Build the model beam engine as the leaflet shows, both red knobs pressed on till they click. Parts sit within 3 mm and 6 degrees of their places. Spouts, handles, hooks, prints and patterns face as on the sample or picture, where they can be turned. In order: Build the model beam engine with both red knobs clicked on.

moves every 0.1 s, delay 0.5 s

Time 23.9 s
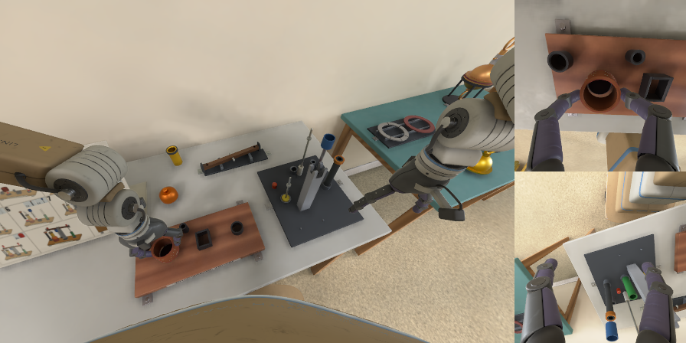C552 R574598301500600500400500499126t500426646i500574647e620510279 L436633289500600500591500543053t500536646i500465647e392534293 E500552

L500502499
L500502499
L500502499
L500502499
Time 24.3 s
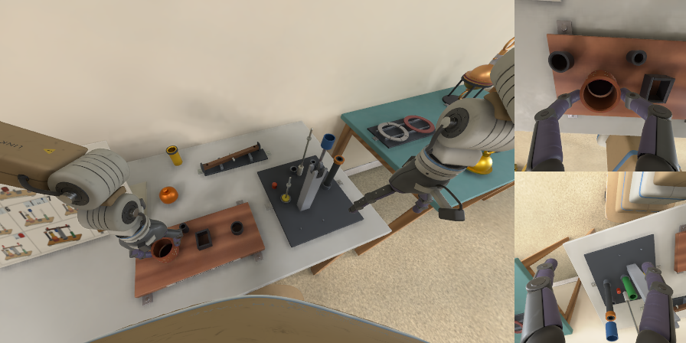C552 R574598301500600500400500499126t500426646i500574647e620510279 L436633288498600503590501543053t500536646i500465647e393535294 E500552

L500501499
L500500499
hold
hold
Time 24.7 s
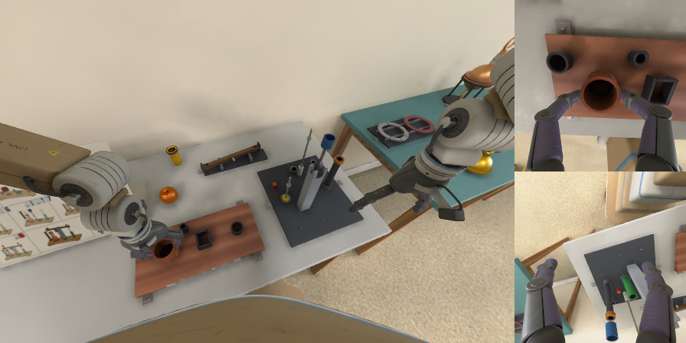C552 R574598301500600500400500499126t500426646i500574647e620510279 L436635289498600502590501543053t500536646i500465647e393536294 E500552

R498494499500498500500t500505500i500494500 Lt500489498i500516497
R496489500501495500500t500512500i500488500e496489498 Lt500496499i500505499
R494482501502491500500t500512500i500489500e493482496 Lt500501500i500499500
R491475501502487500500t500510500i500489500e492481495 Lt500503500i500497500
R487469502502484500500t500507500i500489500e491481496 L499494499t500505500i500495500
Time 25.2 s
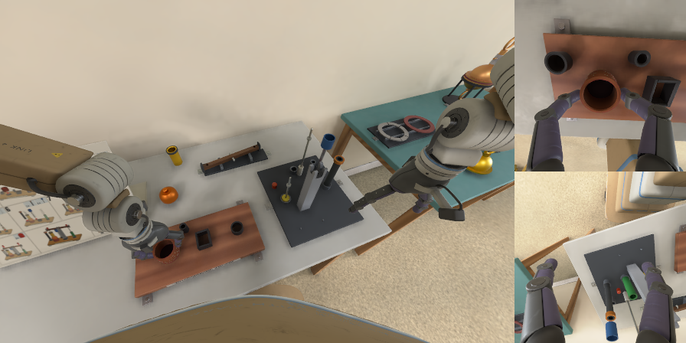C552 R574598301500600500400500499126t500426646i500574647e620510279 L436636289498600502590501543053t500536646i500465647e393537294 E500552

R484466501502482501500t500505500i500489500e488476493 L499489499t500507500i500492500
R481467498502481501500t500505500i500489500e486473491 L500484499500499500500t500505500i500494500
R478469496502481501500t500506500i500489500e485477493 L500481498500498500500i500497500
R476470496502481501500t500507500i500489500e486482495 L500482500501494500500
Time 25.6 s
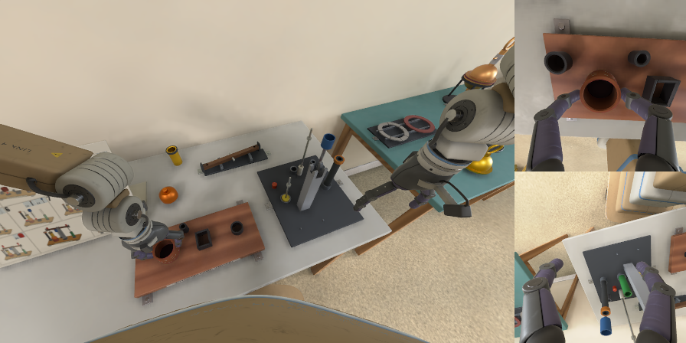C552 R573593301500600501400500492110t500436646i500563647e618506278 L436636289498600502590501543056t500537646i500464647e393537294 E500552

R475472498502482502500t500508500i500489500e486484497 L499484502501489501500
R476472502502482502500t500508500i500489500 L498484504501486501500
R477471507502481502500t500508500i500488500 L498482507501484501500
R480471512502481502500t500508500i500495500 L498482509501483501500
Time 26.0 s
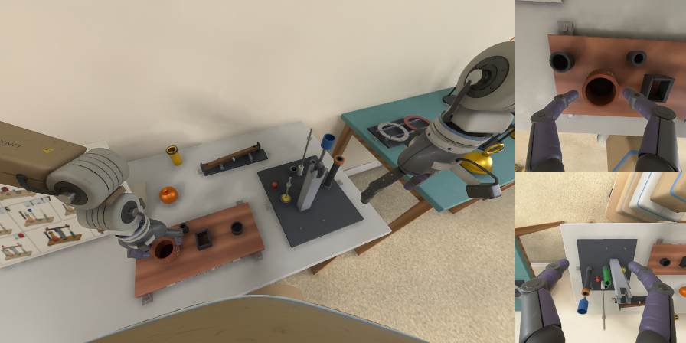C552 R566580302498600504406500466090t500444646i500551647e614495274 L436632288498600502590501543069t500543646i500457647e393533294 E500552

R484471517502481502500t500508500i500494500 L497483511501482501500
R489472521502481502500t500511500 L496484512501481501500
R492473524502482502500t500503499i500494499 L496485514501482501500e499485496
R494475526502482503500t500512497i500479494 L496486515501482501500
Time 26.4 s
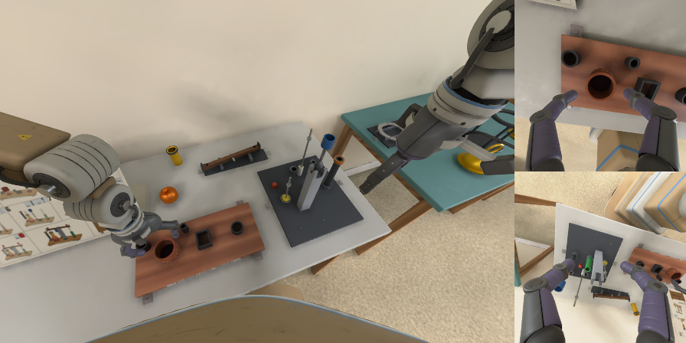C552 R556568302495600507419500441067t500454647i500538647e608488272 L435625290497600504583501555070t500544646i500457647e393528294 E500552

R495477528502481503500t500504499i500494499 L496487516501481502500
R496483531502480502500t500515497i500484495 L495489518501481502500
R497492533502481502500t500500501i500511502 L495491518501482501500
R498506532502481503500i500511502 L495492518501482501500
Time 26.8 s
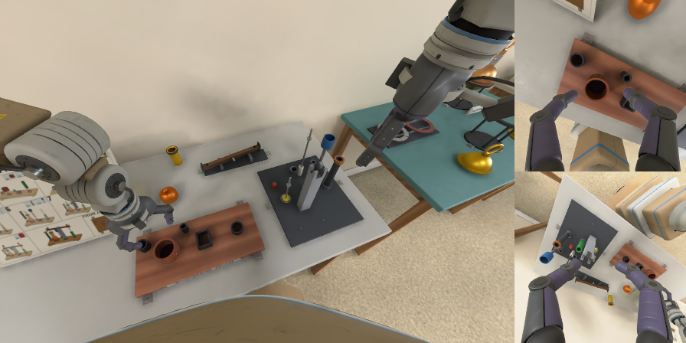C552 R548555309490599507439500421049t500464647i500530647e601483272 L434618295495600504565500576070t500544646i500457647e392522292 E500552

R499518529502481503500 L495493518501482502500
R500528522502481503500 L495495519500482502500e509491503
R501532516501481503500 L495496519500482502500e512491504
R501534511501481503500 L495497519501482502500e510497505
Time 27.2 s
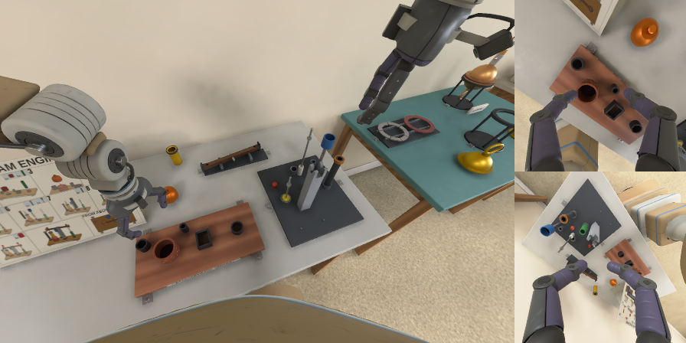C552 R546546322485599505464499407026t500474645i500517644e591480273 L431612302491600503541501591070t500544646i500457647e392517291 E500552

R500535508501482503500 L495499519501482502500
R500536506500482503500 L494501519501482502500
R501537506500481503500e497527520 L494502519500482502500
R500538505500481503500e496530520 L495503519500482502500
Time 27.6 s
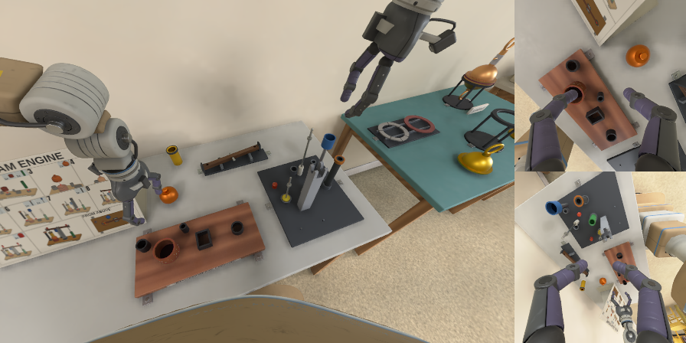C552 R545553334480598501492499400038t500472646i500527646e586484281 L429610310489599501515501599070t500544646i500457647e395515291 E500552

R501541503500483502500e495531519 L495505518500482502500
R501546502500490501500 L495507517501482501500
R500549502501497501500 L496509516501482501500
R500549500 L496511516500481502500
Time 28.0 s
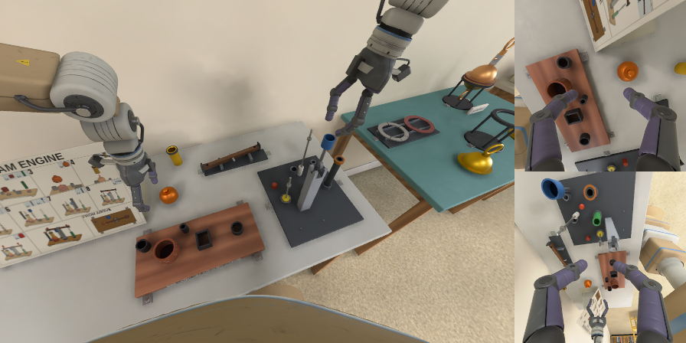C552 R545569339476597494520499402039t500472646i500528646e585493288 L426611319486599498487500599070t500544646i500457647e398515293 E500552

R501543500501500500500e499532511 L496512514500482502500
R501536499e497529509 L496513512500482502500
R500529498e498525507 L497514511500482501500
R500521498e497519505 L497514509500484501500
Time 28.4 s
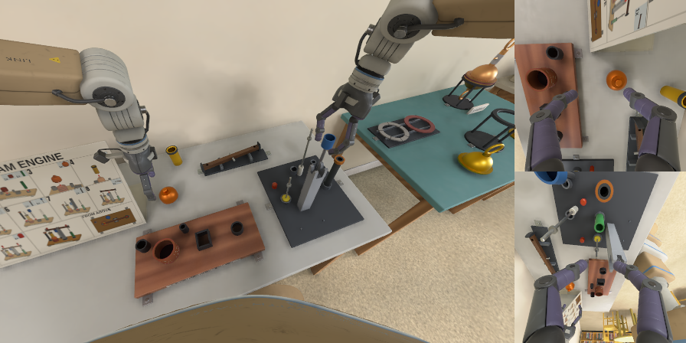C552 R545587341475596488542499409039t500472646i500528646e584505296 L424613327486599493461501592070t500544646i500457647e403518296 E500552

R500515498e495512503 L498514505500486501500
R500507498 L499512502500488501500
L499509500500491501500
L500507499500494500500
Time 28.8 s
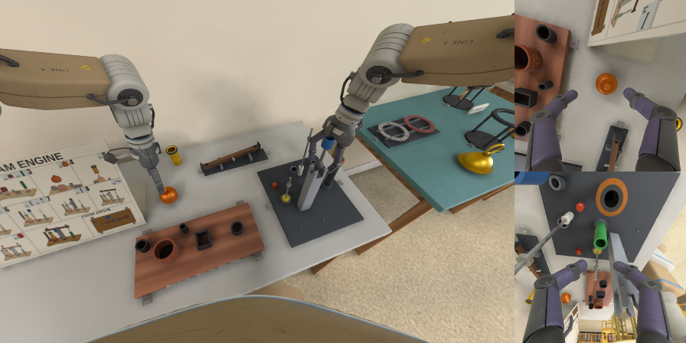C552 R544607342475596488543500410039t500472646i500528646e585518300 L422619334486598488437500577070t500544646i500457647e409525300 E500552

L500505498500497500500
L500503498
hold
hold
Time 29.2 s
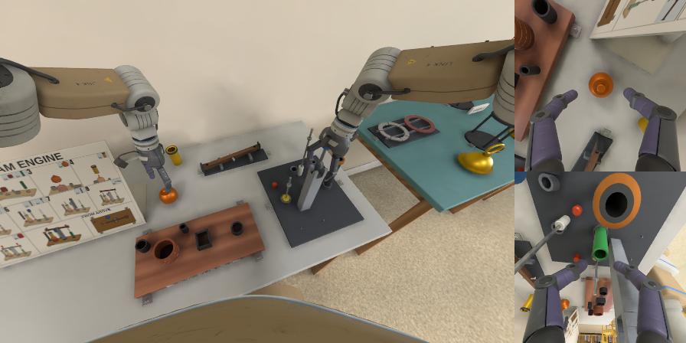C552 R544615341475596488543500410039t500472646i500528646e585523301 L421625338487598484421500561070t500544646i500457647e415532302 E500552

hold
hold
hold
R502499498 L500498497
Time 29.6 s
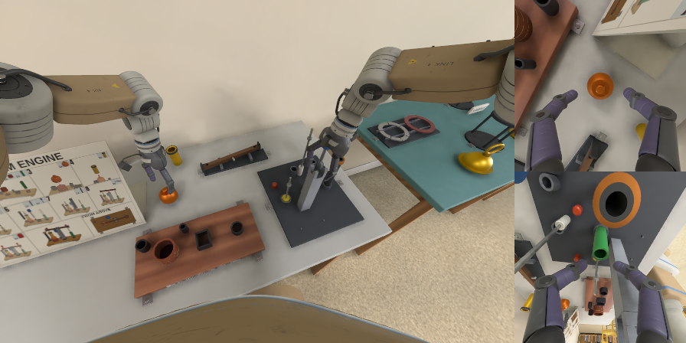C552 R544614341475596489543500410039t500472646i500528646e585523301 L421628338488598483418500557070t500544646i500457647e417535303 E500552

L500498496
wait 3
R501502499
R501506500
R501512499499500500500
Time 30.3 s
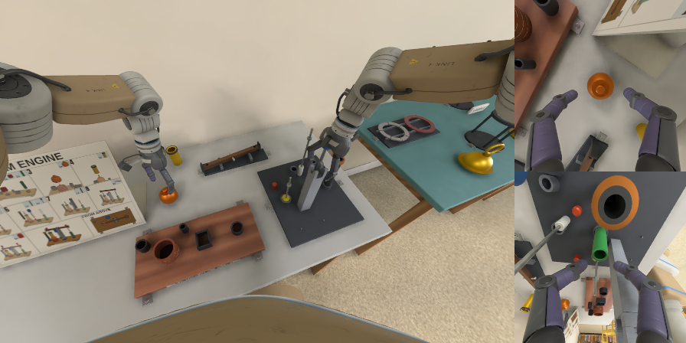C552 R545614341475596489543500410039t500472646i500528646e585523301 L421628338488598483418500557070t500544646i500457647e416535302 E500552

R501516499
R501515498
R500511498
R500507498
R501504499
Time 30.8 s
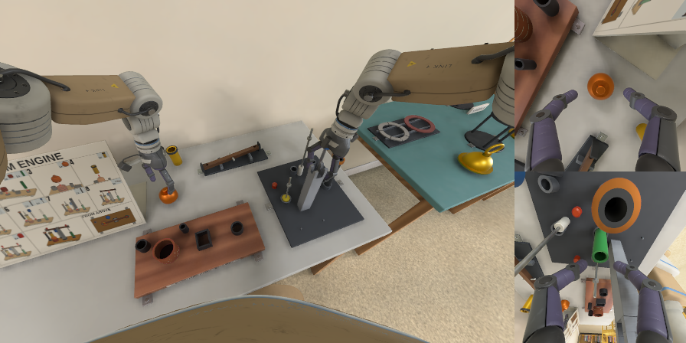C552 R545616342475596489543500410039t500472646i500528646e585524302 L421628338488598483418500557070t500544646i500457647e416535302 E500552

hold
R500499498
hold
hold
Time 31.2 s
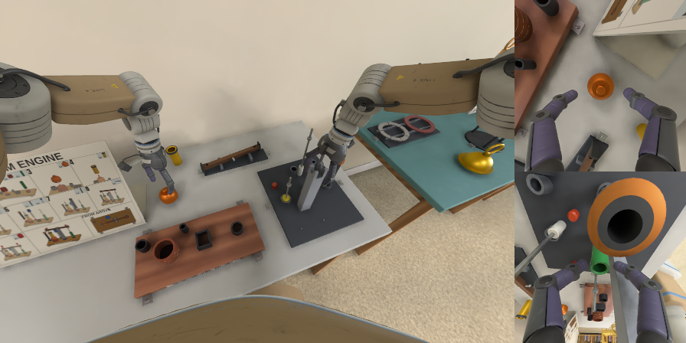C552 R545623342475596487543499410039t500472646i500528646e584529302 L421628337488598483418500557070t500544646i500457647e416535302 E500552

Rt500504500i500496500
hold
Rt500504500i500496500
Rt500504500i500496500
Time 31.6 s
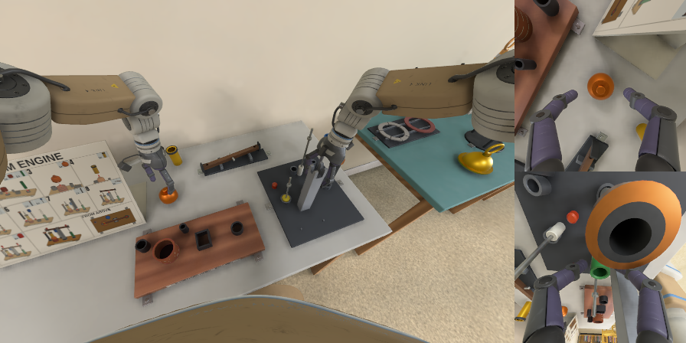C552 R545624342475596488543500410039t500472646i500528646e584530303 L421628337488598483418500557070t500544646i500457647e416535302 E500552

Rt500504500i500496500
Rt500504500i500496500
Rt500499500i500499500
Rt500503499i500494498
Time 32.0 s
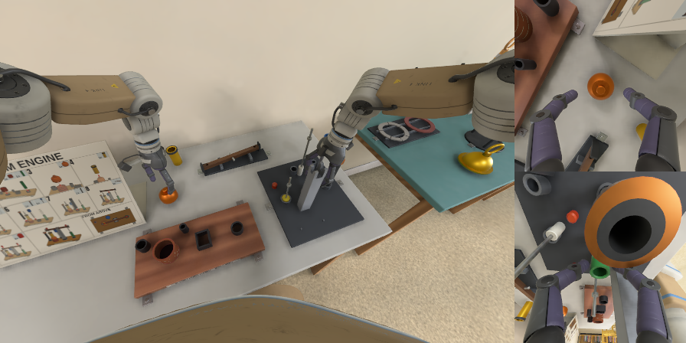C552 R545624342475596488543500410032t500476646i500525646e584530303 L421628337488598483418500557070t500544646i500457647e416535302 E500552

Rt500508497i500488496
Rt500512496i500483494
hold
Rt500511496
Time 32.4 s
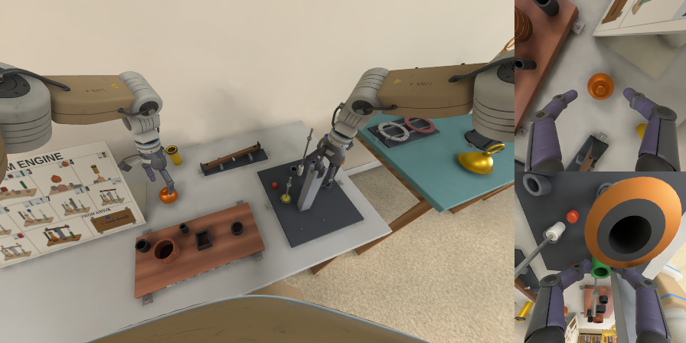C552 R545624342475596488543500410027t500479646i500522647e584530303 L421628337488598483418500557070t500544646i500457647e416535302 E500552

hold
hold
R500494498
R500488498
R501482499
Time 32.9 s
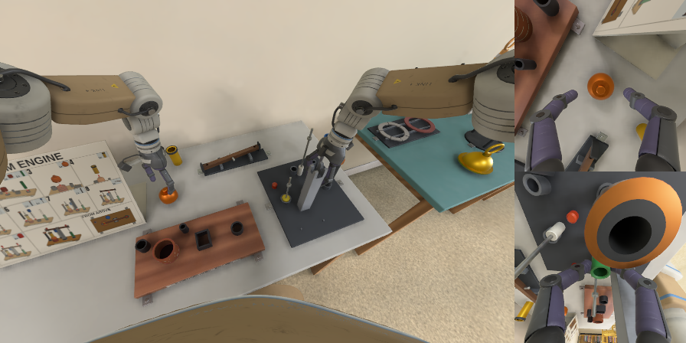C552 R545624342475596488543500410023t500480645i500520646e584530303 L421628337488598483418500557070t500544646i500457647e416535302 E500552

R501477499500502500500
R500470498500503500500
R500465498500504500500
R501458500500505500500
R501453501500505500500
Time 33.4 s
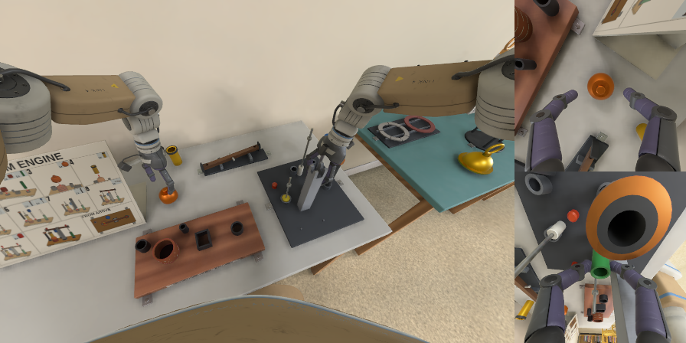C552 R545622342475596488543500410023t500480645i500520646e584528302 L421628337488598483418500557070t500544646i500457647e416535302 E500552

R500450503500506500500
R498451504499506500500
R492461502499505500500
R483477498500504500500
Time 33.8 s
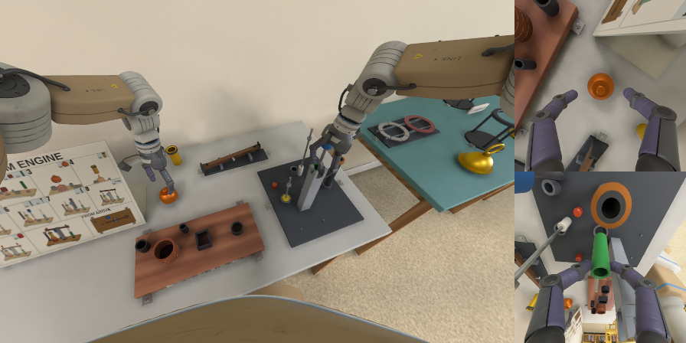C552 R545610342474596489539500408023t500480645i500520646e586521301 L421628337488598483418500557070t500544646i500457647e416535302 E500552

R470490488500505499500
R459497479500506500500
R455501473500506500500
R455503470500506500500
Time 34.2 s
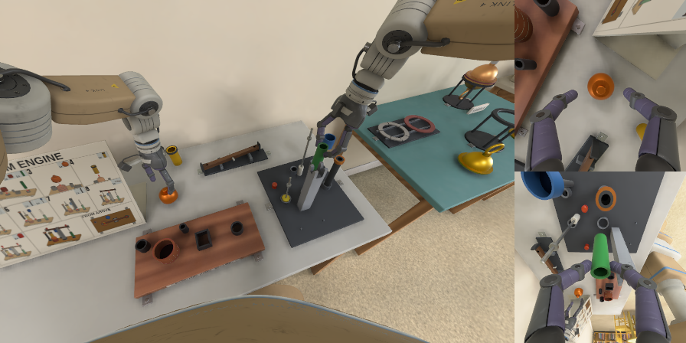C552 R545590344473596492531500405023t500480645i500520646e586509297 L421628338488598483418500557070t500544646i500457647e416535302 E500552

R455504469500506500500
R457505470500507501500
R458506469499507501500
R458506468500506501500
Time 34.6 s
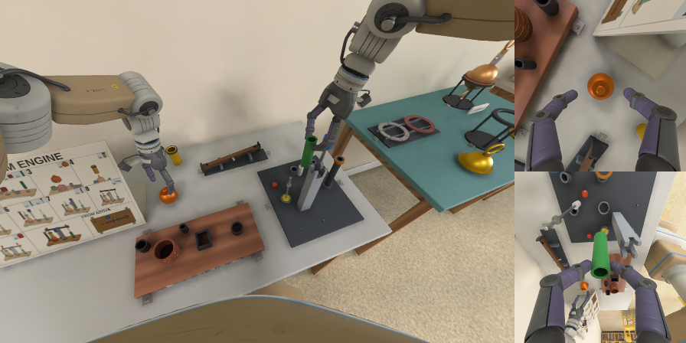C552 R533584340473596494523500403023t500480645i500520646e582507297 L421628337488598483418500557070t500544646i500457647e416535302 E500552

R458507467500506500500
R460510468500507500500
R464519470500507501500
R471528474500506501500
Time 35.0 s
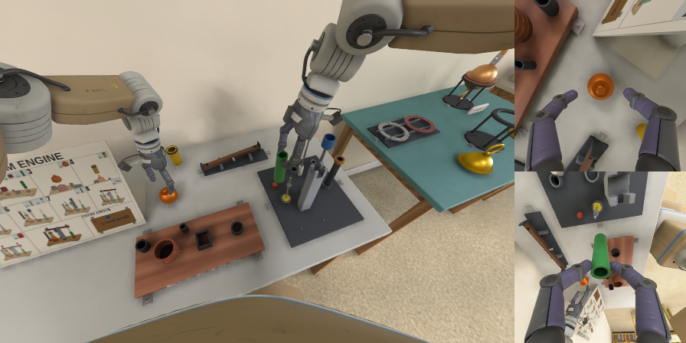C552 R514586328473596497514500401023t500480645i500520646e577509299 L421628338488598483418500557070t500544646i500457647e416535302 E500552

R481534482500505501500
R489535489500505500500
R496531494500504500500
R499525496500503501500
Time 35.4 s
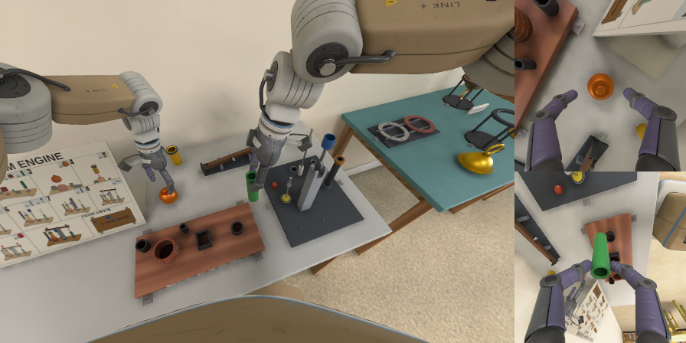C552 R495590315473596499504500400023t500480645i500520646e566512300 L421628338488598483418500557070t500544646i500457647e416535303 E500552

R501518498
R501511499500502500500
R501505499
R501501499501500500500
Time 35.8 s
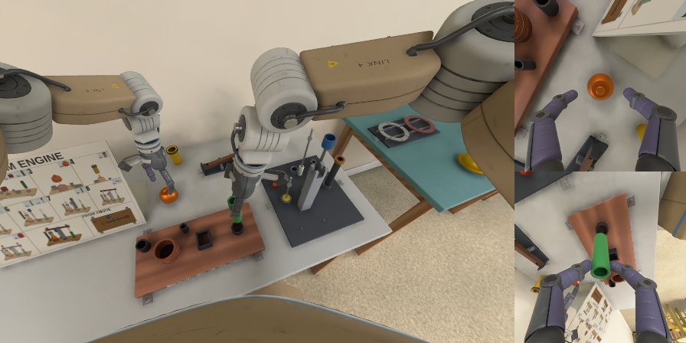C552 R486604307473596501495500400023t500480645i500520646e557522301 L421628338488598483418500557070t500544646i500457647e417535303 E500552

hold
hold
hold
hold
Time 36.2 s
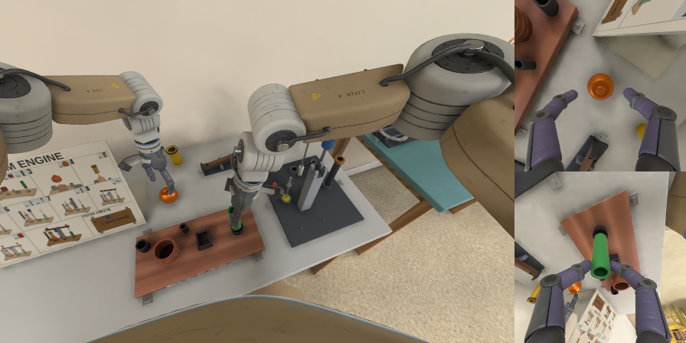C552 R485614306473596502492499400023t500480645i500520646e555528302 L421628338488598483418500557070t500544646i500457647e416535303 E500552

R502498499
hold
R502498500
hold
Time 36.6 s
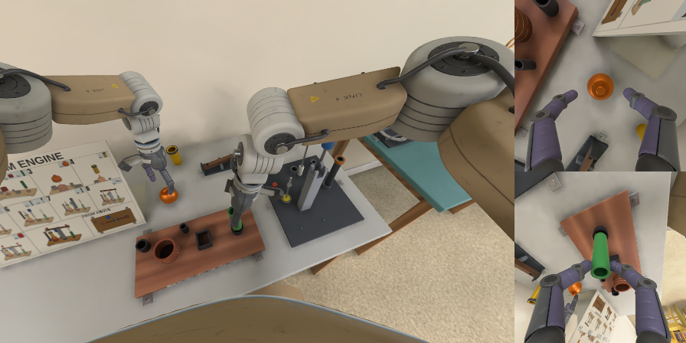C552 R485614306473596502492500400023t500480645i500520646e555529302 L421628338488598483418500557070t500544646i500457647e416535303 E500552

R501498499
hold
hold
hold
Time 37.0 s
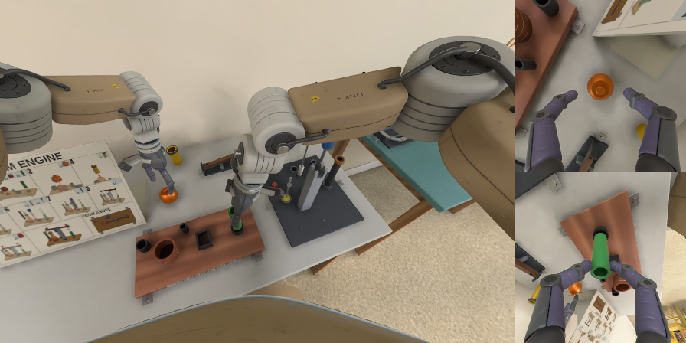C552 R485614306473596502492500400023t500480645i500520646e555529302 L421628338488598483418500557070t500544646i500457647e416535303 E500552

hold
hold
R501500499
R501502499499500501500
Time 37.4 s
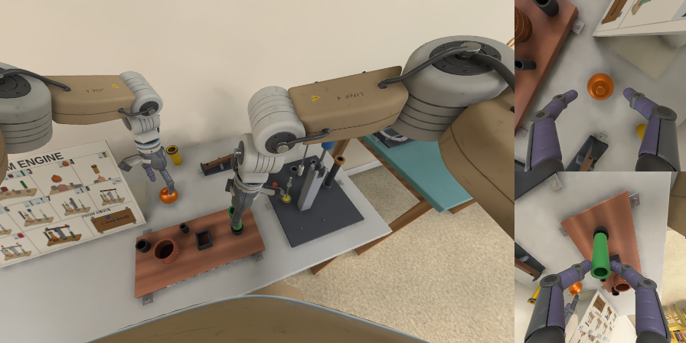C552 R485614306473596502492500400023t500480645i500520646e555529302 L421628338488598483418500557070t500544646i500457647e416535303 E500552

R501503499
R502503499
R501503499
R501503498
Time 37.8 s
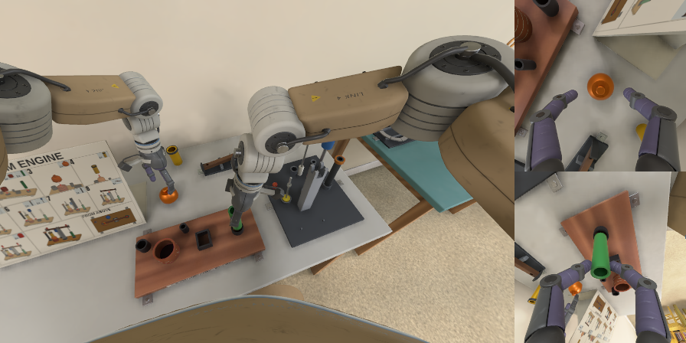C552 R485614306473596502492500400023t500480645i500520646e555529302 L421628338488598483418500557070t500544646i500457647e416535303 E500552

R501504498
R501504499
R501504499
R501504499
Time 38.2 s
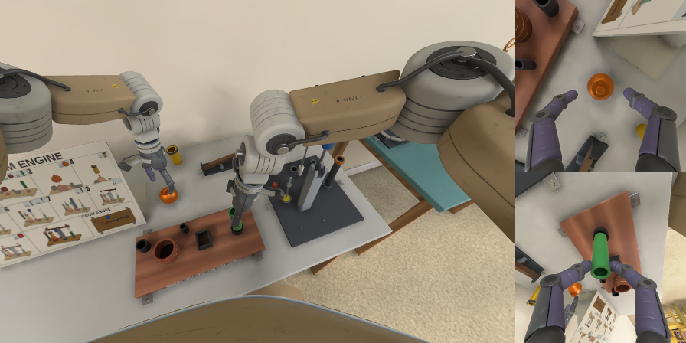C552 R485616306472596501492499400023t500480645i500520646e556530302 L421628338488598483418500557070t500544646i500457647e416535303 E500552

R501504499
R501504499
R501503499
R501501499
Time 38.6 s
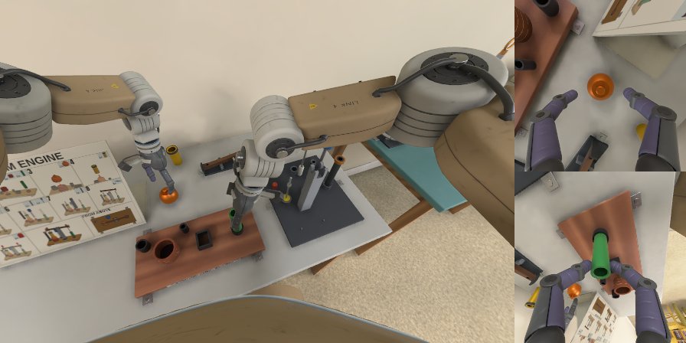C552 R485618306472596501492499400023t500480645i500520646e556532303 L421628338488598483418500557070t500544646i500457647e416535303 E500552

R501500498
hold
hold
hold
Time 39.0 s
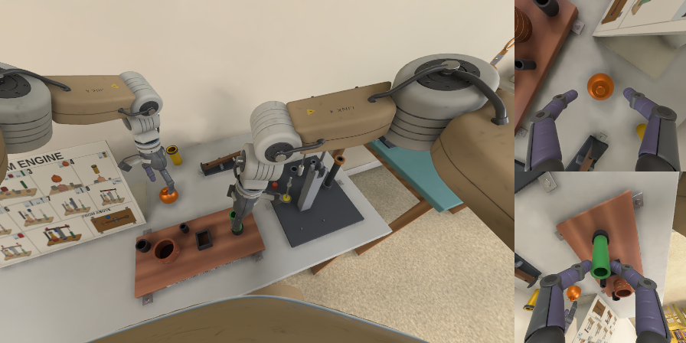C552 R485620306472596501492499400023t500480645i500520646e555533303 L421628338488598483418500557070t500544646i500457647e416535303 E500552

Rt500506499i500492498 L500501499
Rt500501500i500499500 L500504499
Rt500498500i500502500 L501509499
R501498499t500496500i500504500 L501513498
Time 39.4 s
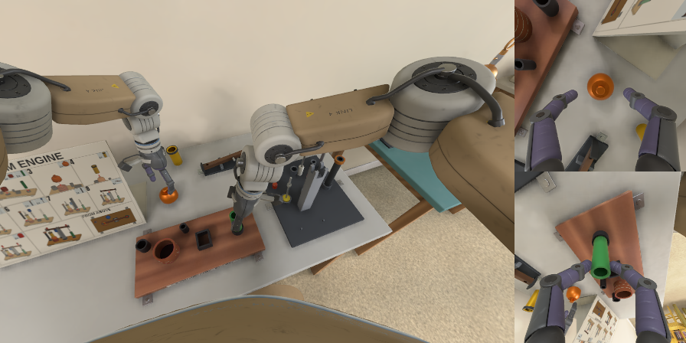C552 R485621306472596501492499400023t500480645i500520646e555534303 L421628338488598483418500557070t500544646i500457647e416535303 E500552

R501494499t500494500i500506500 L501517498
R501489499t500494500e501490501 L500518498
R502483499 L501517498
R503477499 L501514498
R510473499500500499500 L501511498
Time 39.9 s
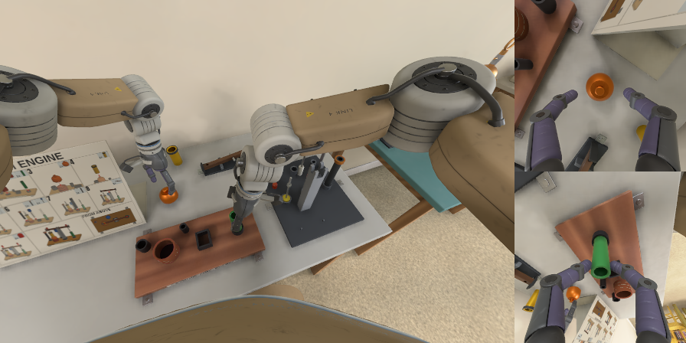C552 R485621306472596501492499400026t500479646i500522646e555534303 L421631338488598483418500557070t500544646i500457647e418537303 E500552

R519472499500500497500 L501507498
R529472497499500497500 L501504497
R538474497499500496500 L500502497
R546476498499500496500
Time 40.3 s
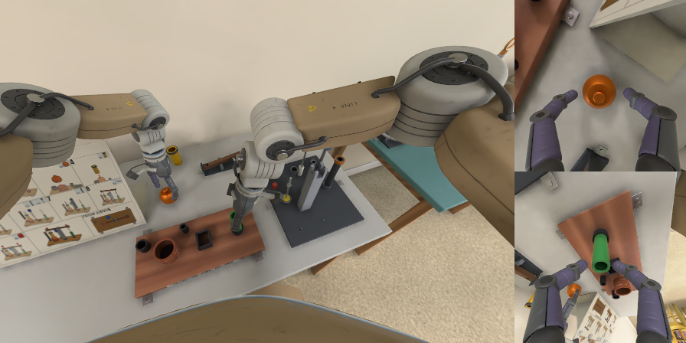C552 R485618306472596502492499400038t500472646i500527646e556530302 L421639338488598483418500557070t500544646i500457647e420543303 E500552

R549477498499500496500 L501498498
R550480497500500495500
R551481497500500495500e539483490
R552482497499500495500e539484487
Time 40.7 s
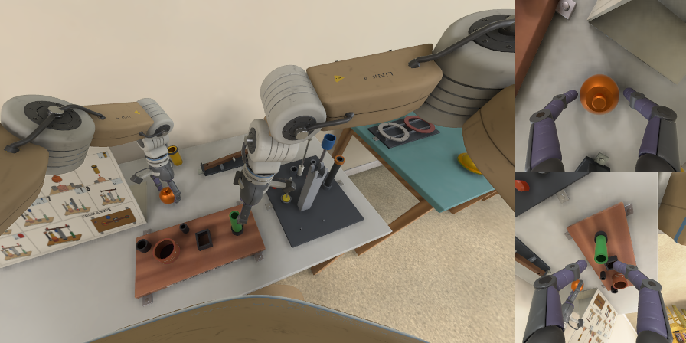C552 R493606306474597502492499400039t500472646i500528646e562522302 L421644338488598483418500557070t500544646i500457647e422547303 E500552

R552483497499500495500e538482483
R551483497499500495500e536479479
R551483497499499495500e535484478
R552484498499499495500e534486476
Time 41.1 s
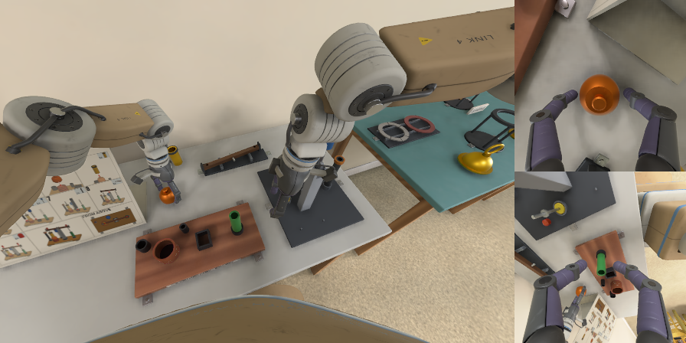C552 R513597306480598502491500400039t500472646i500528646e578515301 L421644338488598483418500557070t500544646i500457647e422547303 E500552

R552484498499500495500e531483472
R551484498499500496500e527482469
R550484497499500496500e524487471
R551483498500500495500e521488470
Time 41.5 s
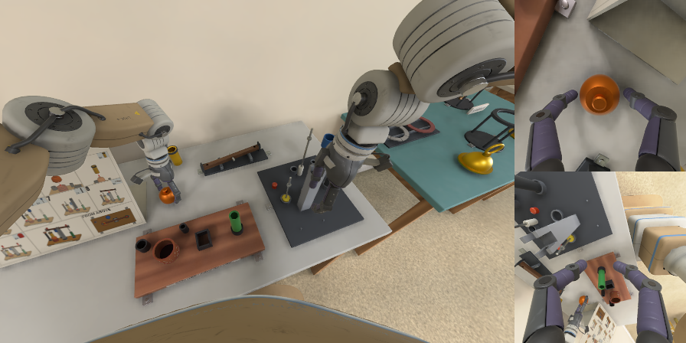C552 R535589305486599501491500400039t500472646i500528646e596506293 L421644338488598483418500557070t500544646i500457647e422547303 E500552

R549484498500500495500e516490473
R545485498500500495500e512490475
R539487498500500496500e508492481
R532488498500500497500
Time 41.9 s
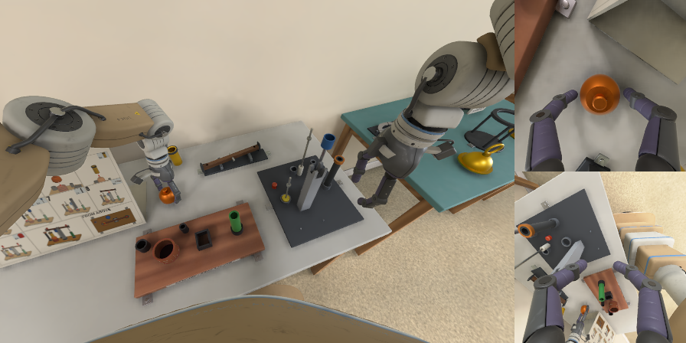C552 R557583305492600500492500400039t500472646i500528646e610500281 L421644338488598483418500557070t500544646i500457647e422547303 E500552

R527490498
R519493498
R512495498
hold
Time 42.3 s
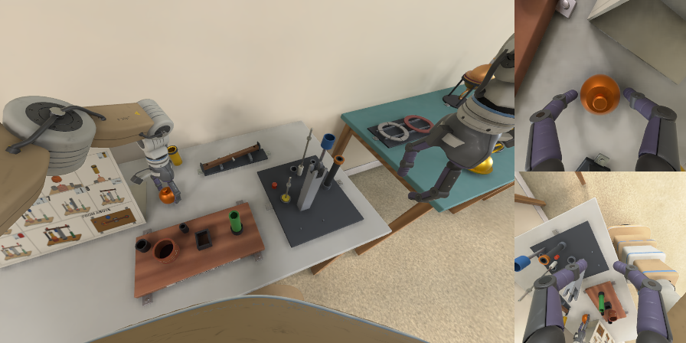C552 R578576304497600500492500400039t500472646i500528646e619495267 L421644338488598483418500557070t500544646i500457647e422547303 E500552

hold
R499498499
hold
hold
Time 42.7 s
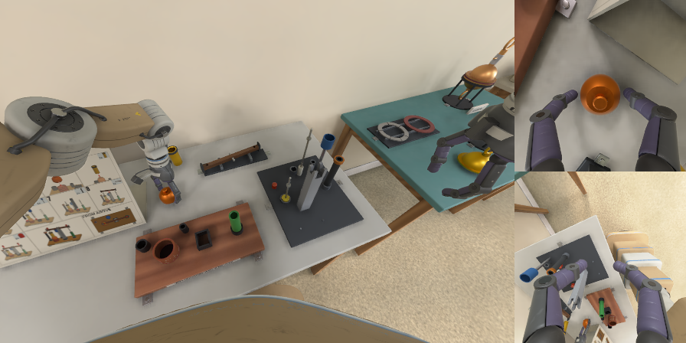C552 R590573304499600500492500400039t500472646i500528646e623496261 L421644338488598483418500557070t500544646i500457647e422547303 E500552

hold
R498499499
R497499499
hold
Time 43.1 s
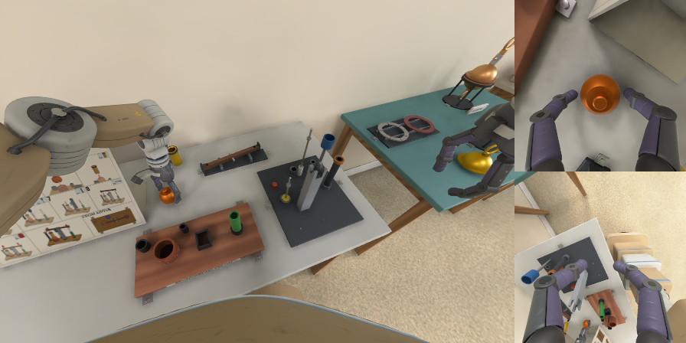C552 R592572304500600500492500400039t500472646i500528646e624496260 L421644338488598483418500557070t500544646i500457647e422547303 E500552

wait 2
Lt500495500i500505500
hold
Lt500495500i500505500
Lt500495500i500505500
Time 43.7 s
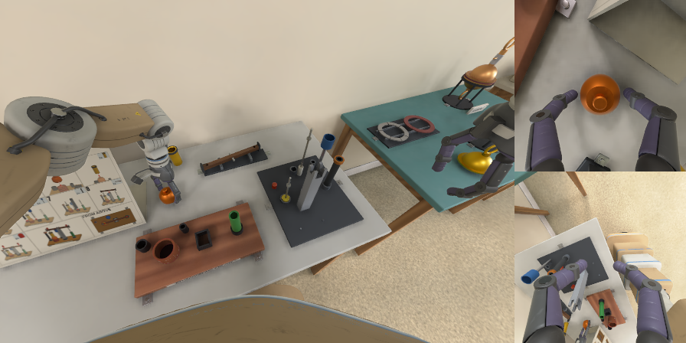C552 R592572304500600500492500400039t500472646i500528646e624496261 L421644338488598483418500557070t500544646i500457647e422547303 E500552

Lt500495500i500505500
Lt500495500i500505500
Lt500500501i500501500
Lt500495500i500508499
Lt500489498i500516497
Lt500485496i500523494
